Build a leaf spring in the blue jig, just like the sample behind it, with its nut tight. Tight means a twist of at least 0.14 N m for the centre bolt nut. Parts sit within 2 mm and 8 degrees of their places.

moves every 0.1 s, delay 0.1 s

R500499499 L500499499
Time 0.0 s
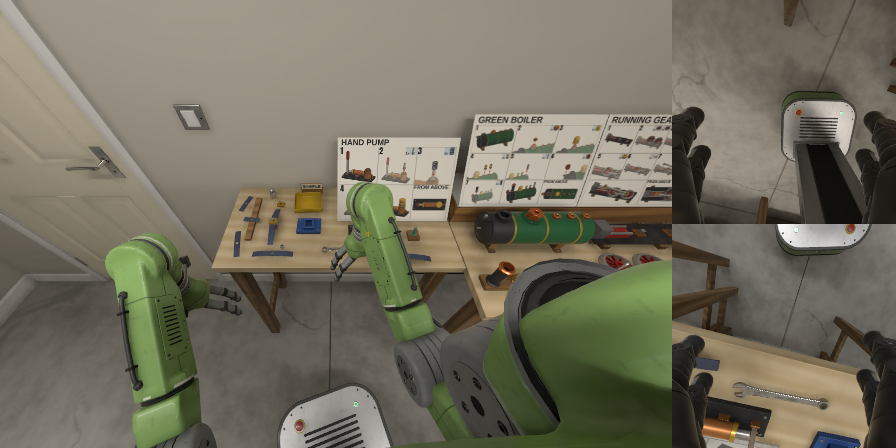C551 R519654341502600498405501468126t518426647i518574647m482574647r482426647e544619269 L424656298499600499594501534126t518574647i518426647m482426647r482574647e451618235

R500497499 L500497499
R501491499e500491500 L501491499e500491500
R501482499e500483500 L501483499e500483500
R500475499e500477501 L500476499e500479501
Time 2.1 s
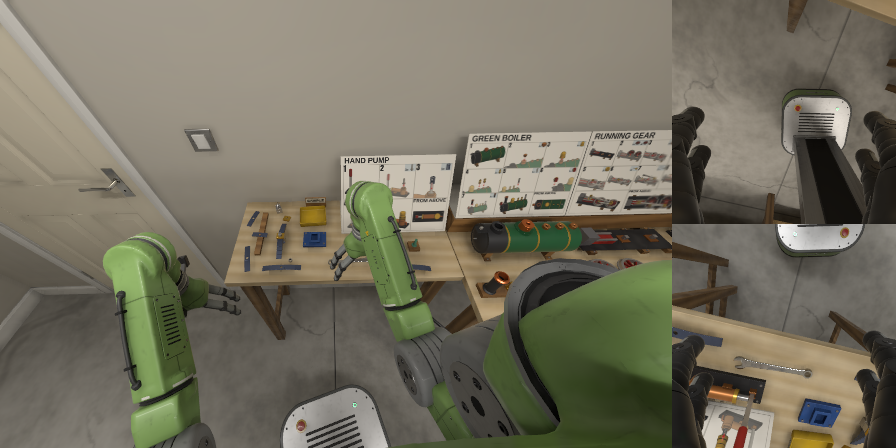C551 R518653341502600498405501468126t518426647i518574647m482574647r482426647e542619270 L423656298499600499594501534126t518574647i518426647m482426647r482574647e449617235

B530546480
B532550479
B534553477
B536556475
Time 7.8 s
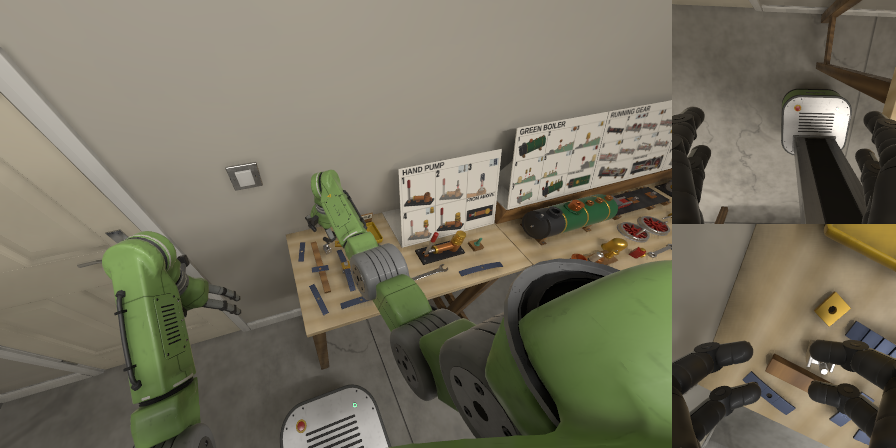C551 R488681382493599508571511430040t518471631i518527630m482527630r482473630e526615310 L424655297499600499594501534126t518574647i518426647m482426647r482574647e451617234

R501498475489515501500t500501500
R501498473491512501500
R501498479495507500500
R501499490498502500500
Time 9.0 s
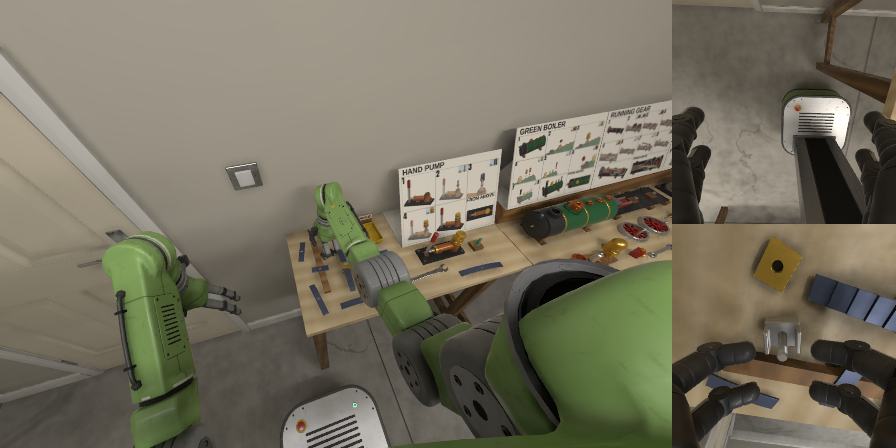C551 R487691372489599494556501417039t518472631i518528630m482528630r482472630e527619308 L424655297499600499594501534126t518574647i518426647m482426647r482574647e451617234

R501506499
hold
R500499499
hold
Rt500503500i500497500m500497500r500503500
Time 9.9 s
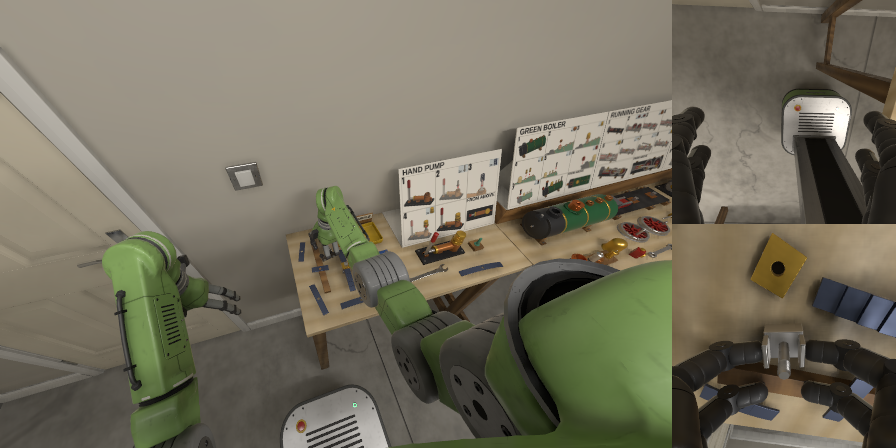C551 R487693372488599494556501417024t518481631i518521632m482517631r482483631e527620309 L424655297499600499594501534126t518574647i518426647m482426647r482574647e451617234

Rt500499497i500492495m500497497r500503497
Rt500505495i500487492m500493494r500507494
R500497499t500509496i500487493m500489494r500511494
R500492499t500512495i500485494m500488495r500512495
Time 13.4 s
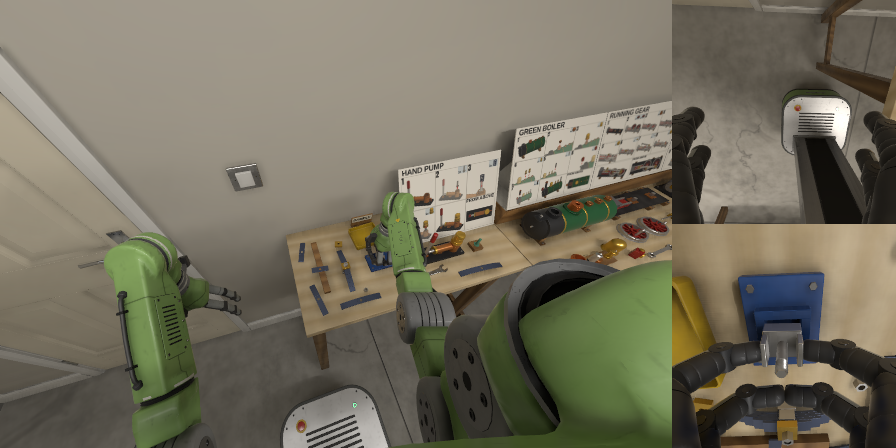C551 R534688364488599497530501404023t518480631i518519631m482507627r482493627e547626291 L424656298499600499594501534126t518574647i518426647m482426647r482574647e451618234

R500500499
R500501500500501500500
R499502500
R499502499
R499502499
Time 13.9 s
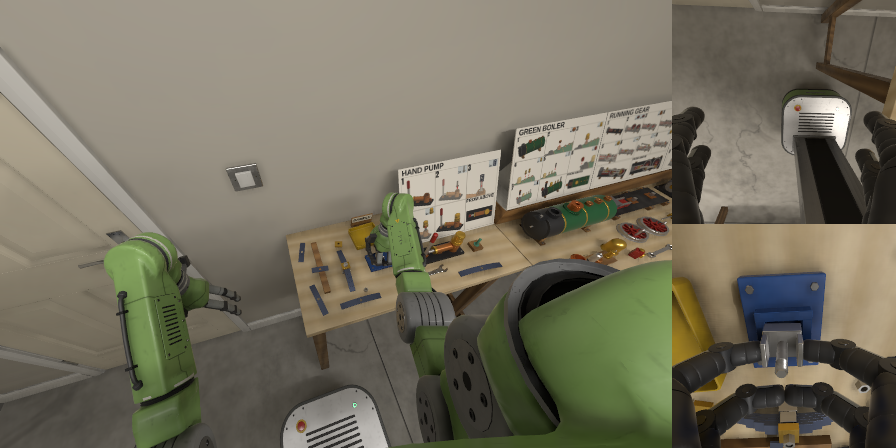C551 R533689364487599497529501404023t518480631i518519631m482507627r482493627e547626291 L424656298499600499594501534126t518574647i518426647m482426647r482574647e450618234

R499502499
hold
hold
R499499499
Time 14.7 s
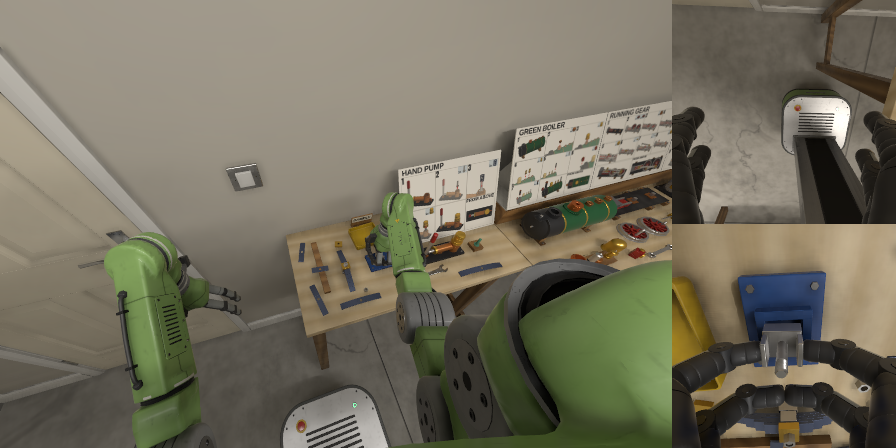C551 R534688364488599497529501404023t518480631i518519631m482507627r482493627e547626291 L424656298499600499594501534126t518574647i518426647m482426647r482574647e451618234

R501498498
hold
R500499499
R500499499500499500500
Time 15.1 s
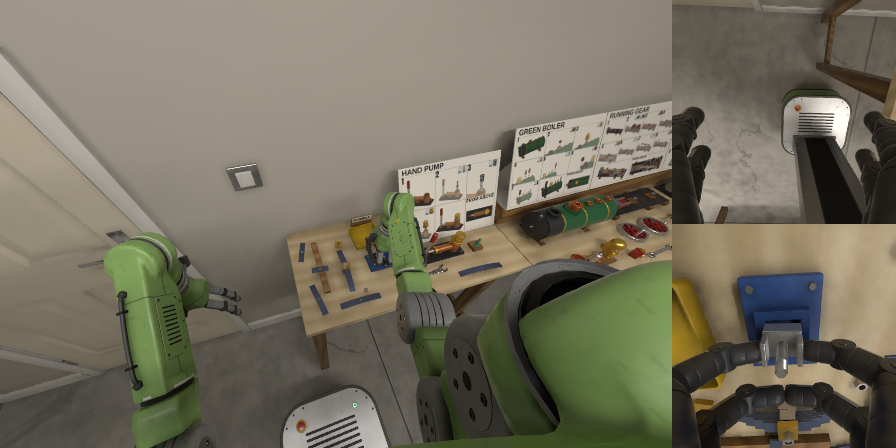C551 R534688364487599497529501404023t518480631i518519631m482507627r482493627e547626291 L424656298499600499594501534126t518574647i518426647m482426647r482574647e450618234

R500499498501496500500
R501500498501494501500
R501501498501495501500
R500502498
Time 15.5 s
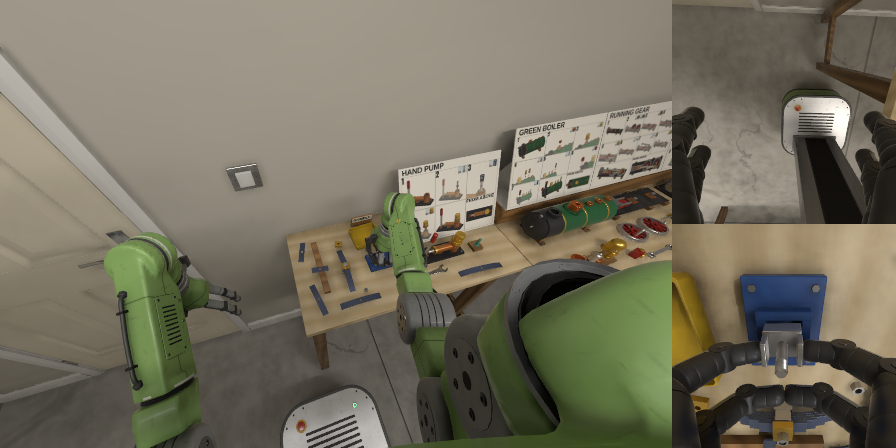C551 R534688363487599497535502406023t518480631i518519631m482507627r482493627e548626290 L424656298499600499594501534126t518574647i518426647m482426647r482574647e451618234

R500503498
R500502499
R500501499
hold
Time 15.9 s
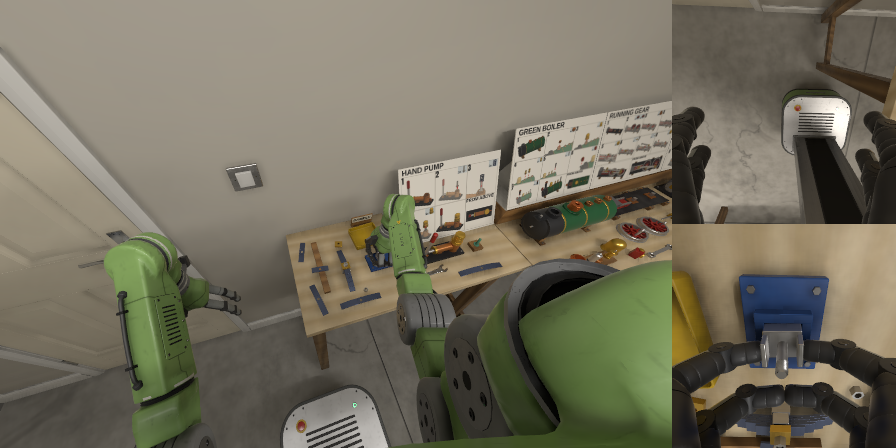C551 R534689363487599497535502406023t518480631i518519631m482507627r482493627e548626290 L424656298499600499594501534126t518574647i518426647m482426647r482574647e451618235

hold
R500498499
R500496499500501500500
R500495500499503500500
R500495501499505499500
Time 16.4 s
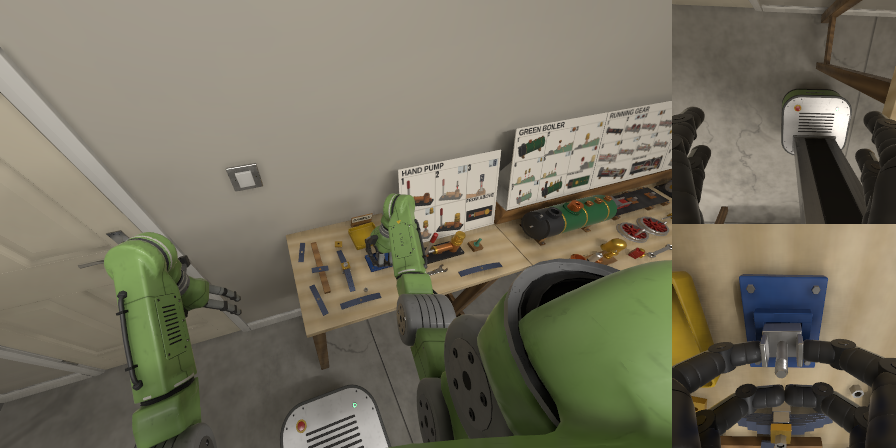C551 R534688363487599497533502406023t518480631i518519631m482507627r482493627e548626290 L424656298499600499594501534126t518574647i518426647m482426647r482574647e450618234

hold
R499498499500501500500
hold
hold
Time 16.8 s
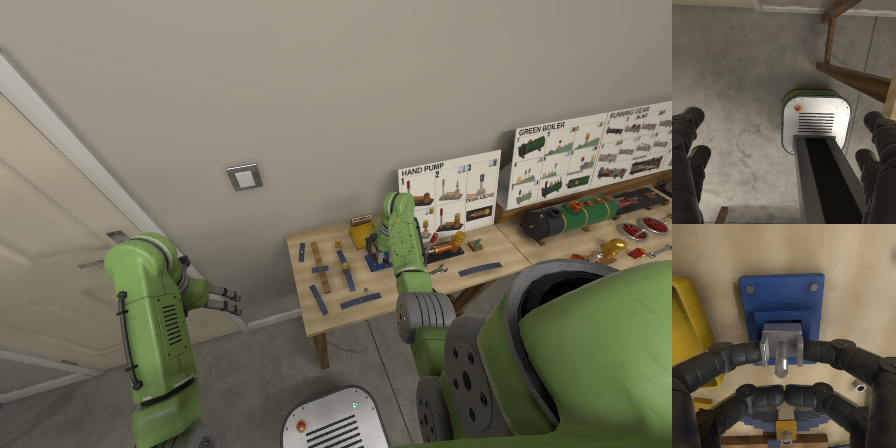C551 R534688364487599497530501405023t518480631i518519631m482507627r482493627e547626291 L424656298499600499594501534126t518574647i518426647m482426647r482574647e451618234

R500500499500501500500
R500501499
R500502499
R500502500
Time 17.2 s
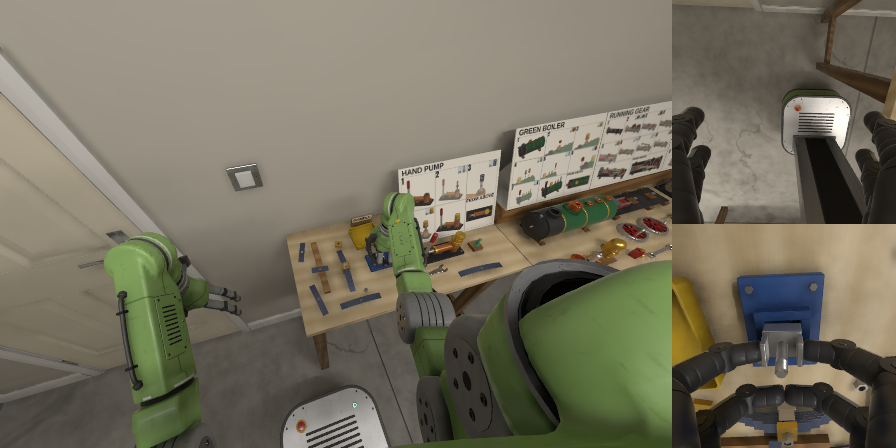C551 R534688364487599497529501404023t518480631i518519631m482507627r482493627e547626291 L424656298499600499594501534126t518574647i518426647m482426647r482574647e450618234

R500502500
R500502499
R500502499
hold
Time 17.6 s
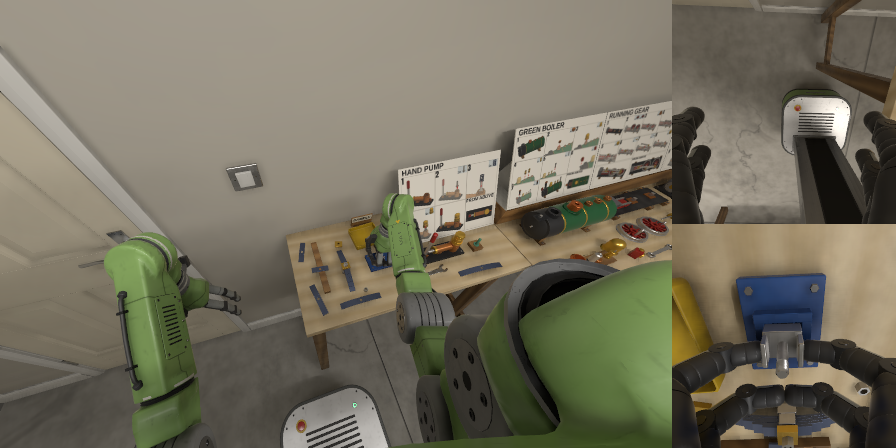C551 R534689364487599497529501404023t518480631i518519631m482507627r482493627e547626291 L424656298499600499594501534126t518574647i518426647m482426647r482574647e450618235

hold
R500502500500499500500
R501502499500498500500
hold
hold
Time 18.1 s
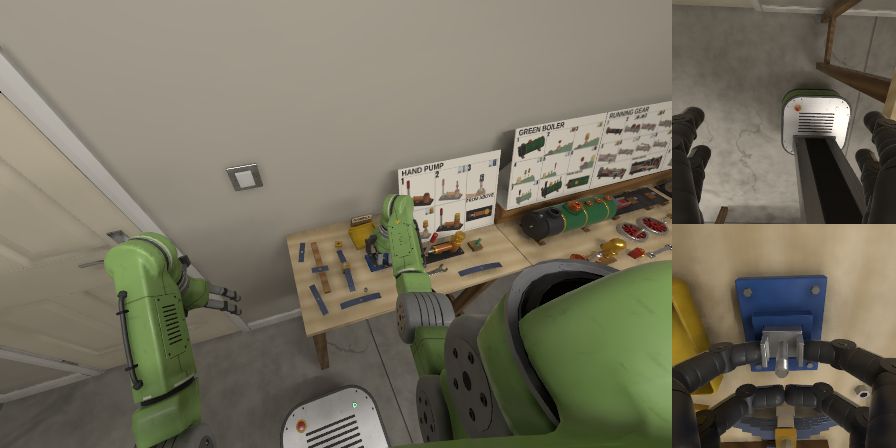C551 R534690364487599497531501405023t518480631i518519631m482507627r482493627e547627291 L424656298499600499594501534126t518574647i518426647m482426647r482574647e450618234

R501499499
R501499500
hold
R501500499
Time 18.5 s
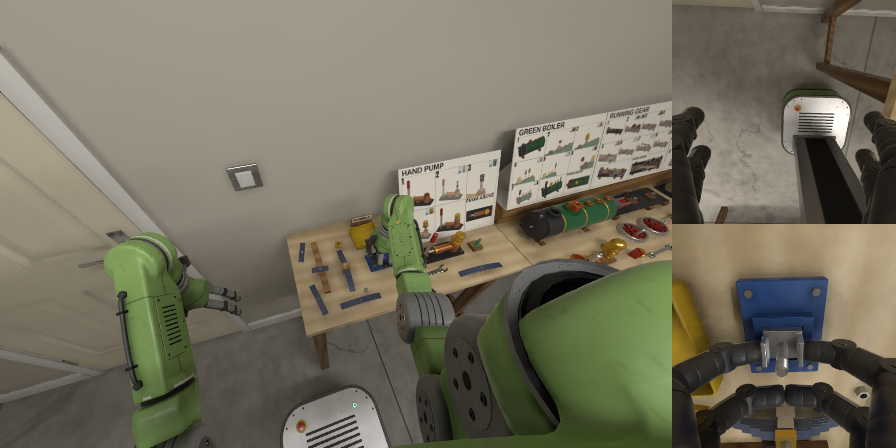C551 R534690364487599497531501405023t518480631i518519631m482507627r482493627e548627291 L424656298499600499594501534126t518574647i518426647m482426647r482574647e451618235

hold
hold
R500499499
hold
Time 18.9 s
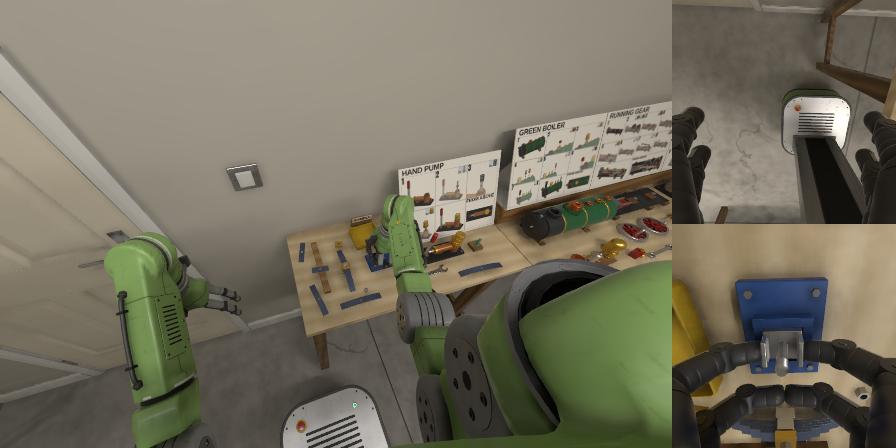C551 R534690364487599497531501405023t518480631i518519631m482507627r482493627e548627291 L424656298499600499594501534126t518574647i518426647m482426647r482574647e451618234

hold
R500501499
R500503499
R500503499
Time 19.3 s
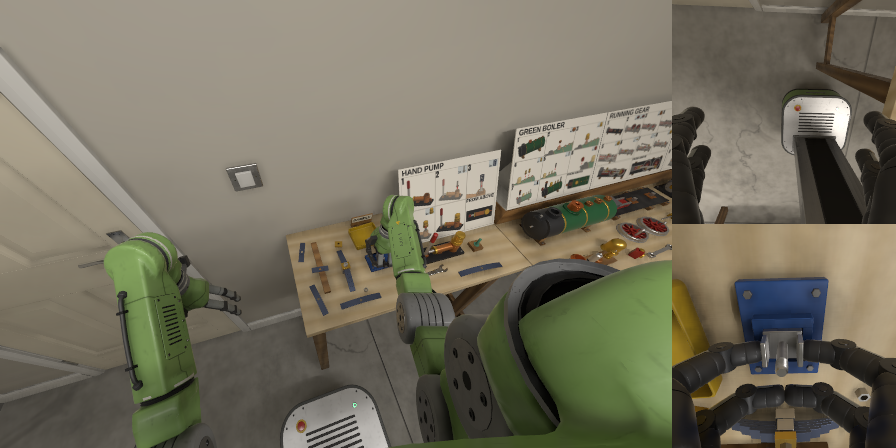C551 R534691364487599497531501405023t518480631i518519631m482507627r482493627e548627291 L424656298499600499594501534126t518574647i518426647m482426647r482574647e451618234

hold
R500501499
hold
hold
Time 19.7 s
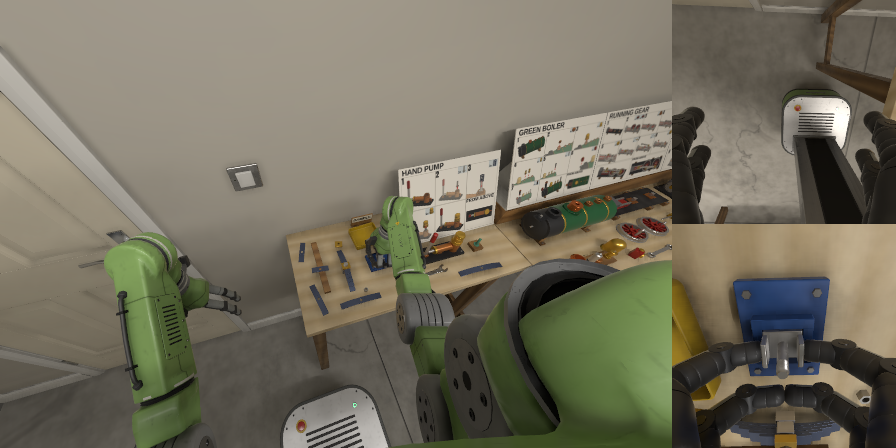C551 R534691364487599497531501405023t518480631i518519631m482507627r482493627e548627291 L424656298499600499594501534126t518574647i518426647m482426647r482574647e451618235

Rt500506497i500488495m500499499r500501499
R500500499t500502499i500496499
R500499499t500499500i500500501m500501500r500499500
Rt500499500i500501500m500502500r500498500
R500498499t500498500i500502500m500503501r500497501
R500495499t500498499i500502499m500503500r500497500
R500486499t500495500i500505499m500508501r500492501
R502477497t500497500m500511502r500489502
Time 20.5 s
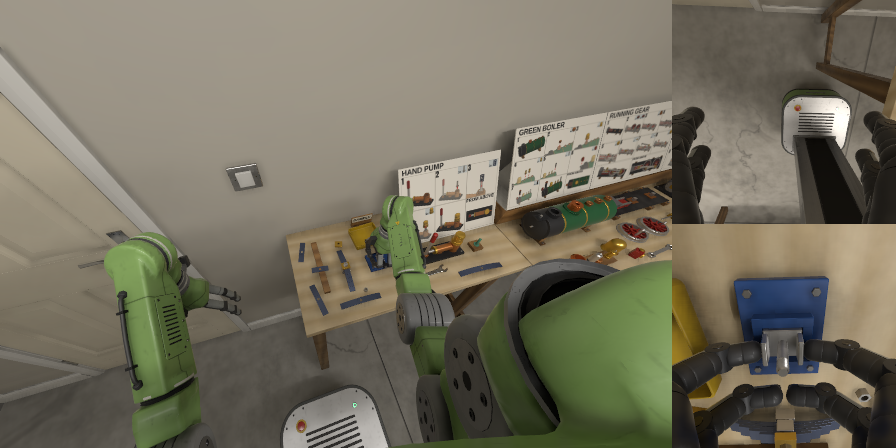C551 R534690363487599497531501405029t518477630i518522631m482510627r482490627e547626290 L424656298499600499594501534126t518574647i518426647m482426647r482574647e450618234

R513476488500500499500t500500501i500503500m500511503r500489503
R526480477t500502500i500499500
R539489468500501498500t500502500i500498500m500504502r500496502
R548498464500501497500i500498500m500502501r500498501
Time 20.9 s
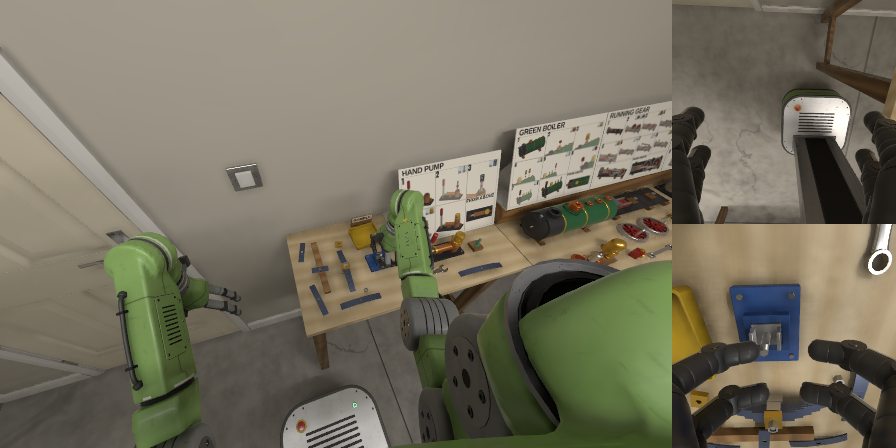C551 R542681357488599498531502405033t518476631i518525631m482521630r482479630e550624282 L424656298499600499594501534126t518574647i518426647m482426647r482574647e451618234

R553502466500501497500t500501500
R556503471500501497500
R558503477500501497500
R559503483500501497500
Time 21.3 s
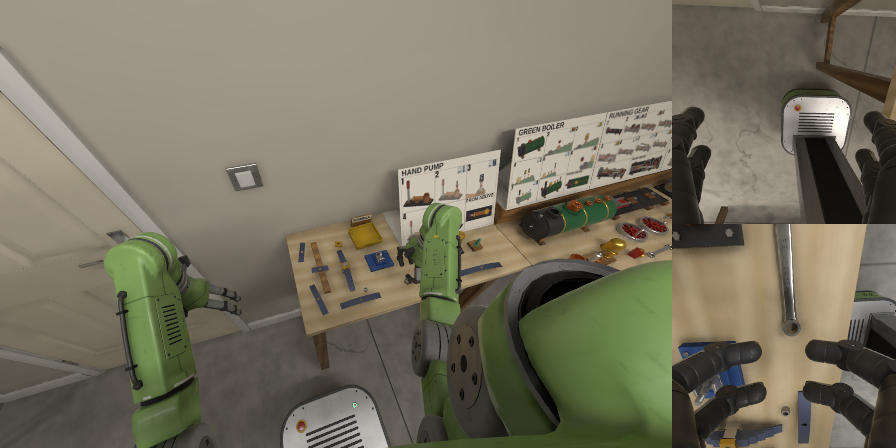C551 R566681344492600499529502404031t518477631i518524631m482522630r482478630e553624274 L424656298499600499594501534126t518574647i518426647m482426647r482574647e450618235

R561503490500501496500e515495508
R562503497500500496500e519494515
R562503505500500496500e525495522
R561503511501501496500e529494526
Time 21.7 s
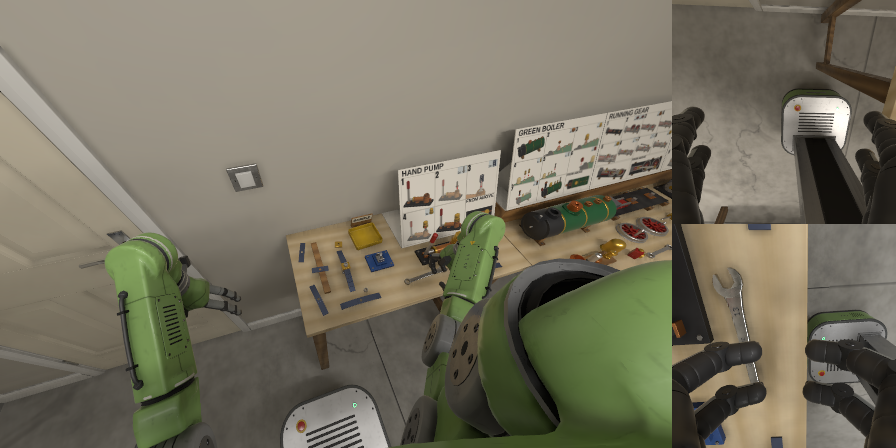C551 R592683342496600500528501404030t518477631i518524631m482522630r482478630e562622280 L424656298499600499594501534126t518574647i518426647m482426647r482574647e450618235

R558504517501501496500e532493529
R556504521501501496500
R549503522502501496500
R541502521502501497500
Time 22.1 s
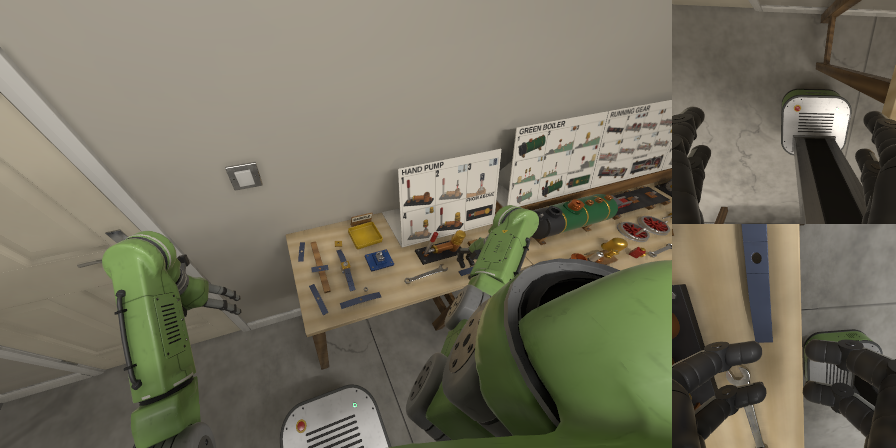C551 R617684350499600500527500404030t518477631i518524631m482522630r482477630e576617293 L424655298499600499594501534126t518574647i518426647m482426647r482574647e450617235

R531503517
R522502513
R511501507501500498500
hold
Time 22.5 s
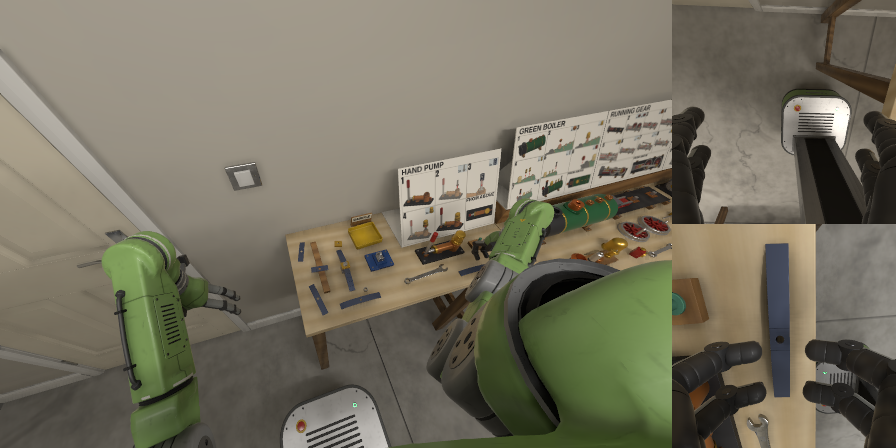C551 R629686357501600501526501403030t518477631i518524631m482522630r482477630e584614300 L423655298499600499594501534126t518574647i518426647m482426647r482574647e450617234

hold
hold
R500510498
R501520498
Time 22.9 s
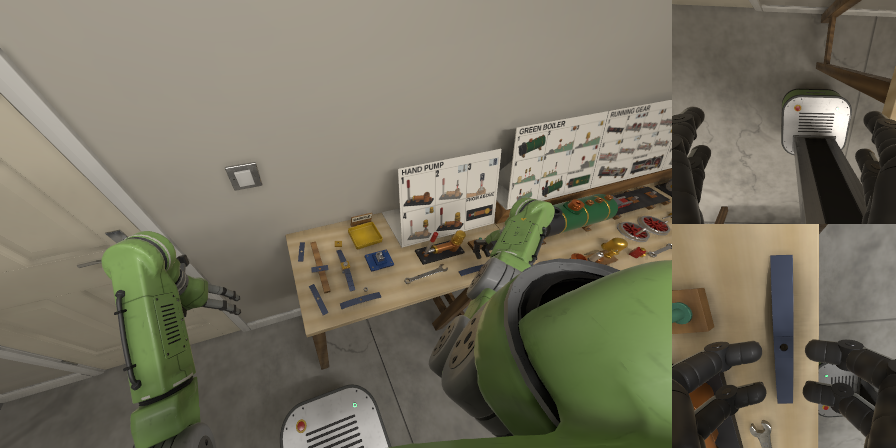C551 R629687358502600502526501403030t518477631i518524631m482522630r482477630e584615301 L424655298499600499594501534126t518574647i518426647m482426647r482574647e450617235

R501520499500501500500
R501515500
R500508499
hold
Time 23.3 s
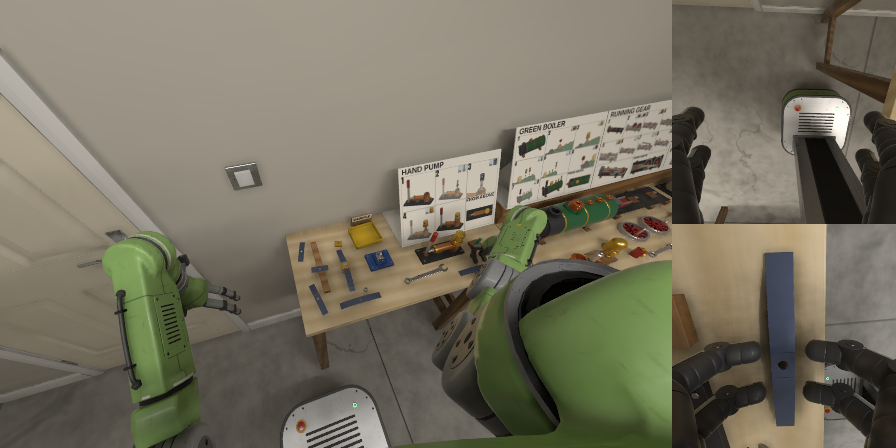C551 R629695358502600501525500403030t518477631i518524631m482522630r482477630e585617301 L423655298499600499594501534126t518574647i518426647m482426647r482574647e450617234

hold
hold
hold
hold
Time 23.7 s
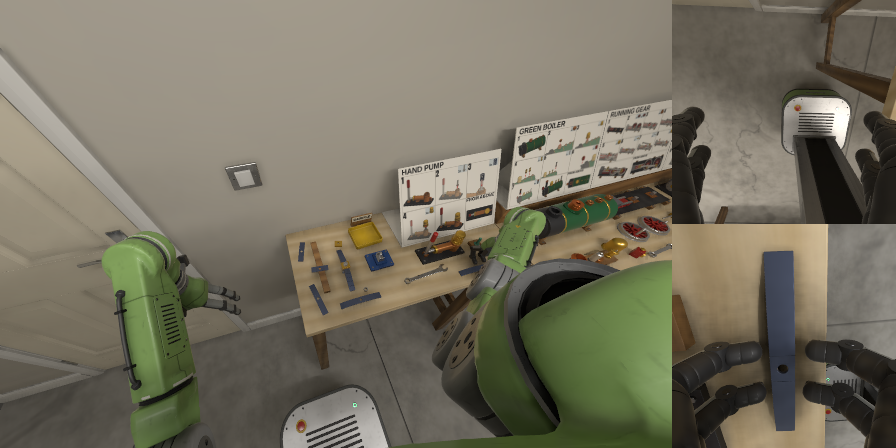C551 R630695358502600501525501403030t518477631i518524631m482522630r482477630e585617301 L424655298499600499594501534126t518574647i518426647m482426647r482574647e450617235

R499500499t500505500i500495500m500495500r500505500
R498501499
Ri500495500
Rt500503500i500495500m500495500r500505500
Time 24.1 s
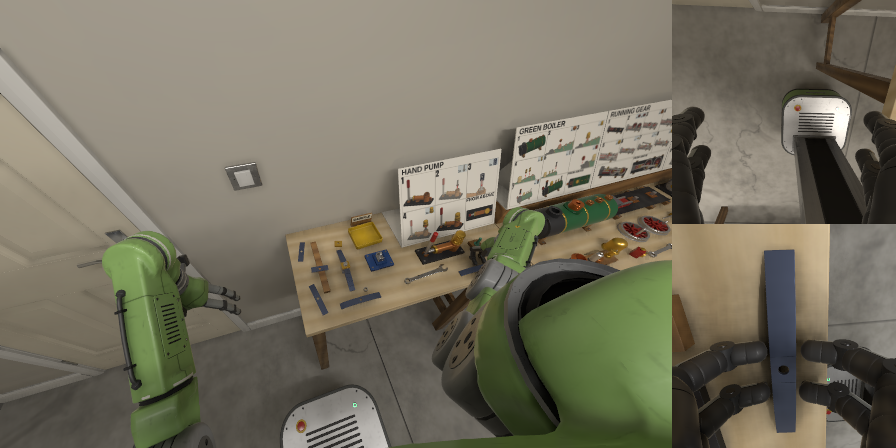C551 R629696358502600501525501403021t518481631i518519631m482518630r482482630e584617301 L423655298499600499594501534126t518574647i518426647m482426647r482574647e450617234

Ri500495500m500495500r500505500
Rt500503500i500495500
Rt500503500i500495500m500501500r500499500
Rt500500499i500499499m500499499r500501499
Rt500501498i500496497m500495498r500505498
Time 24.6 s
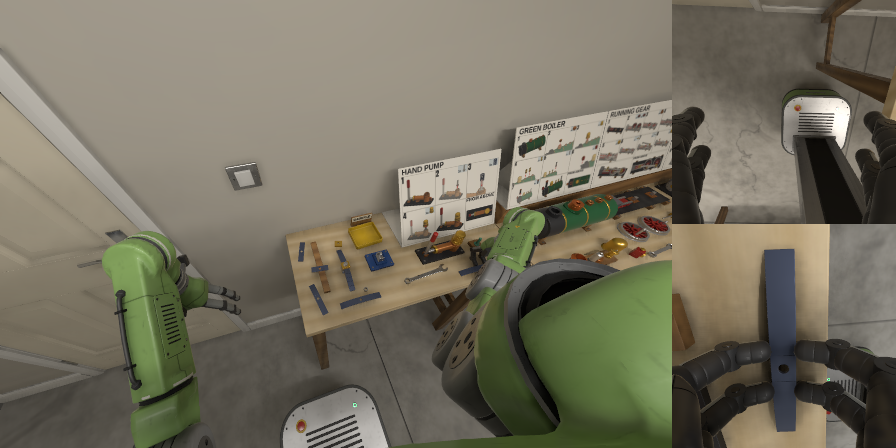C551 R629695358502600501525501403015t518484630i518515630m482515630r482484630e585617301 L424655298499600499594501534126t518574647i518426647m482426647r482574647e450617235

Rt500502497i500494496m500494497r500507497
Rt500502499
Ri500495498m500495498
R499497499r500506498
R499493499
R500484499
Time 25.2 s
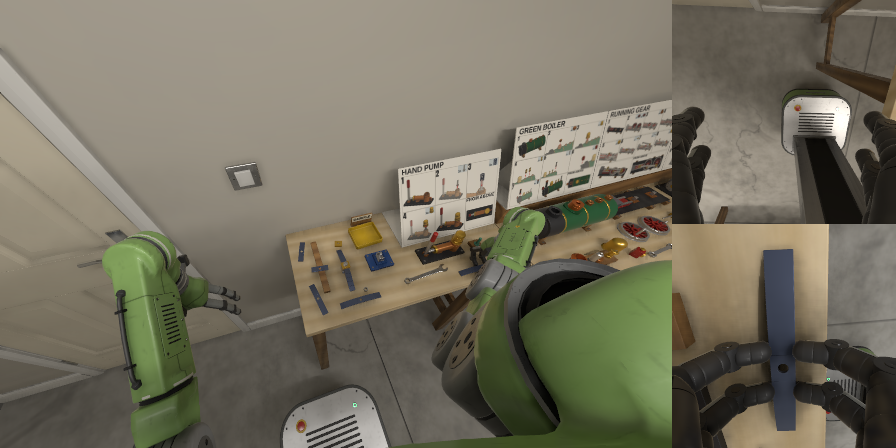C551 R629694358502600501525501403014t518484630i518514630m482515630r482484631e584617301 L423655298499600499594501534126t518574647i518426647m482426647r482574647e450617234

R498474498i500496498
R494461497
R487451496500499500500r500507497
R475450492
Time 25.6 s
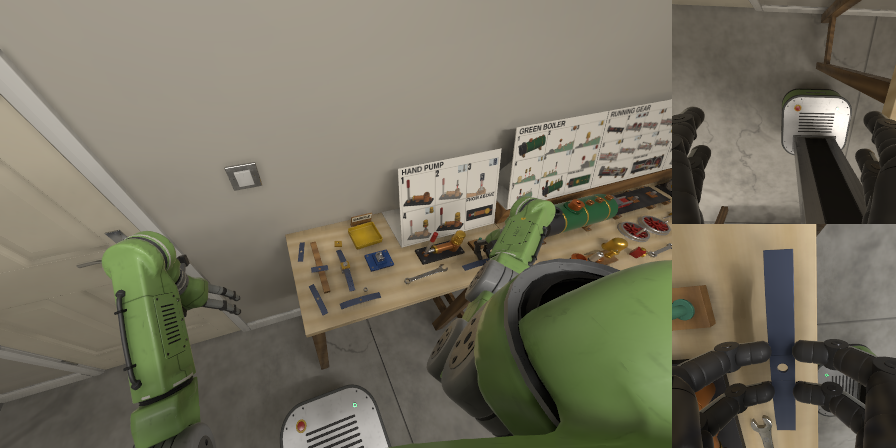C551 R626679357503600502526501403014t518484630i518514630m482515630r482484631e581613298 L423655298499600499594501534126t518574647i518426647m482426647r482574647e450617234

R463457488
R451474486499499501500
R442491487
R438499490499499501500i500496499
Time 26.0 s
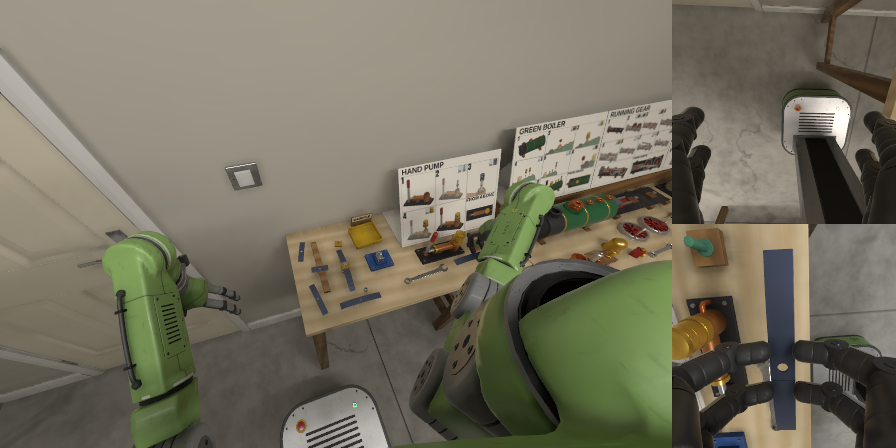C551 R607667352503600503527502404014t518484630i518514630m482515630r482484631e568613289 L424655298499600499594501534126t518574647i518426647m482426647r482574647e450617235

R438500493r500507496
R439501498499499501500
R439501503
R440501508499499501500i500496498
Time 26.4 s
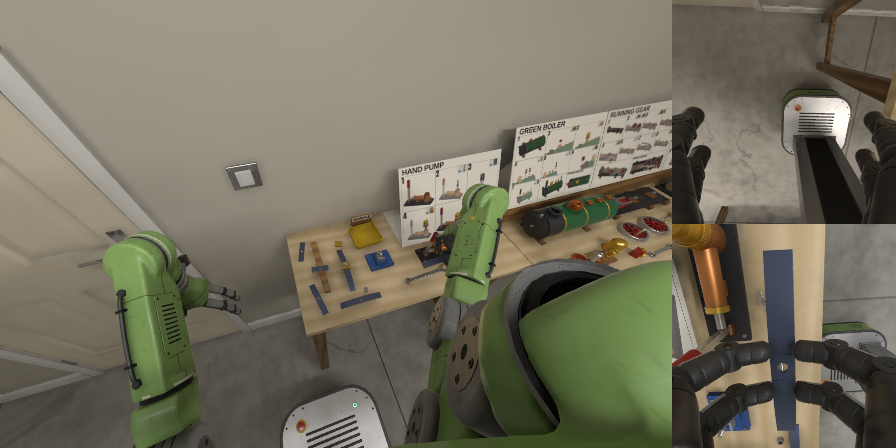C551 R580667351503600502528501404014t518484630i518514631m482515630r482484631e557617281 L424655298499600499594501534126t518574647i518426647m482426647r482574647e450617235

R441500511
R441499515500499501500
R442500518
R447507521500499501500
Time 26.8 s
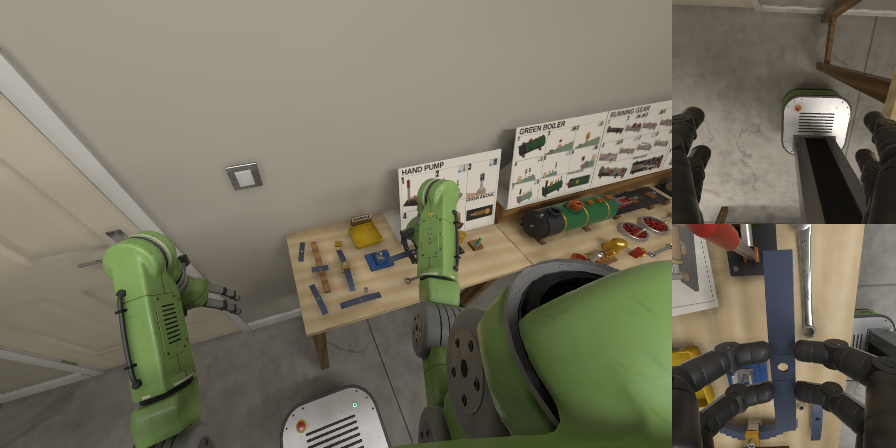C551 R555668357503600502530501404014t518484630i518514631m482515630r482484631e550618283 L424655298499600499594501534126t518574647i518426647m482426647r482574647e450617235

R454516522
R466524517501499501500
R479528511
R490525504
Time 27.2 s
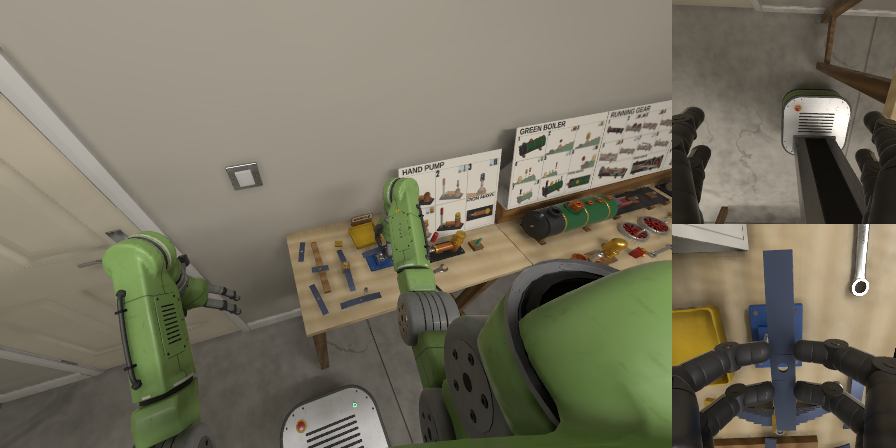C551 R540677364503600501531500405014t518484630i518514631m482515630r482484631e546622289 L424655298499600499594501534126t518574647i518426647m482426647r482574647e451617234

R497518500
R500509498
hold
R500500499m500495497
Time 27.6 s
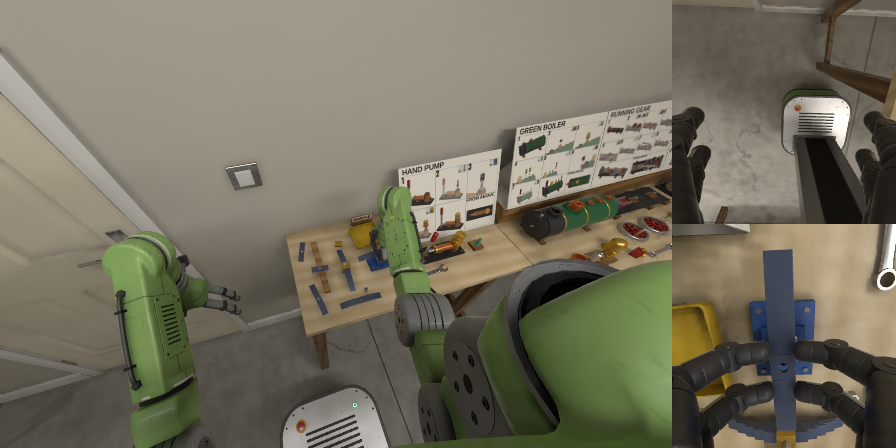C551 R539682365502600502531501405014t518484630i518514631m482515630r482484631e546625289 L424655298499600499594501534126t518574647i518426647m482426647r482574647e450617234

hold
hold
hold
R500500499
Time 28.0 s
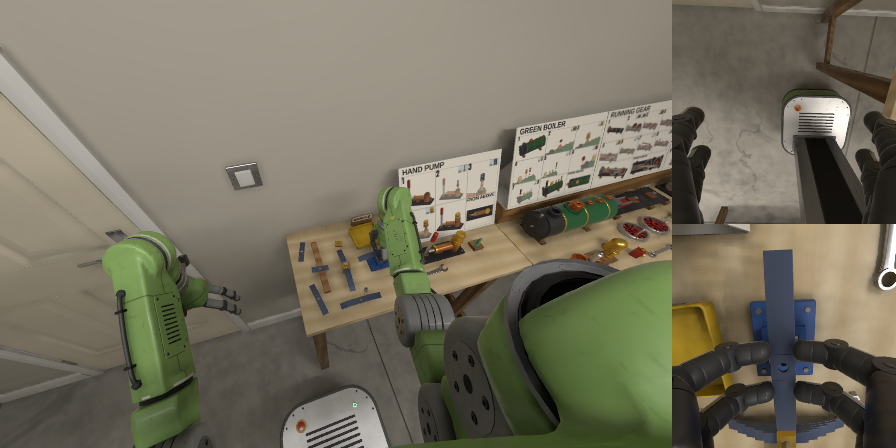C551 R539683365502600502531501405014t518484630i518514631m482515630r482484631e546625289 L424655298499600499594501534126t518574647i518426647m482426647r482574647e451617234

R499501499500501500500
R499502499t500501500
R499502499
R499502499
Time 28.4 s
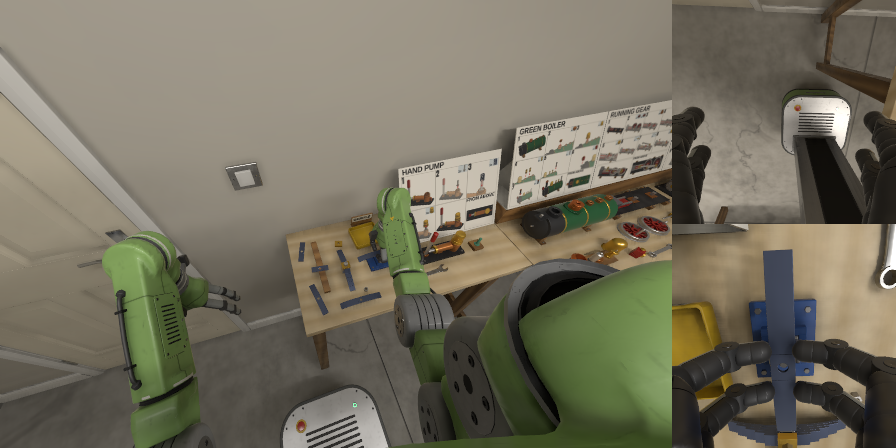C551 R538684365502600502530501405014t518484631i518514631m482515630r482484631e546625289 L424655298499600499594501534126t518574647i518426647m482426647r482574647e450617235

R500503498
hold
Rr500507496
hold
